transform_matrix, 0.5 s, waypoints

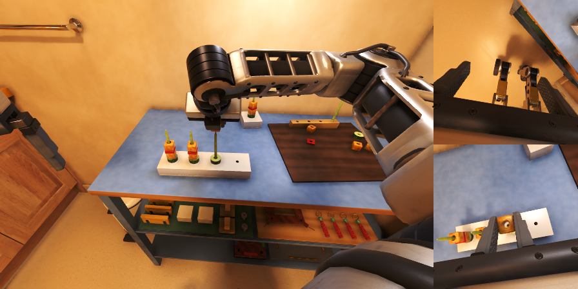R 457 -203 1002, 53 -30 -79, -49 -87 0, 25. L 397 170 1053, 0 0 -100, 0 -100 0, 110. Camera 116 -37 1250, 68 -34 -65, -44 -90 0
right matrix: 0.690 -0.492 0.532 0.457 -0.387 -0.871 -0.303 -0.203 0.612 0.003 -0.791 1.002; gripper: 0.025
left matrix: 1.000 0.000 -0.001 0.397 0.000 -1.000 0.000 0.170 -0.001 0.000 -1.000 1.053; gripper: 0.110

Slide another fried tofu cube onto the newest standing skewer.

right matrix: 0.690 -0.490 0.533 0.457 -0.388 -0.872 -0.299 -0.203 0.611 0.000 -0.791 0.958; gripper: 0.024
left matrix: 1.000 0.000 0.000 0.397 0.000 -1.000 0.000 0.169 0.000 0.000 -1.000 1.054
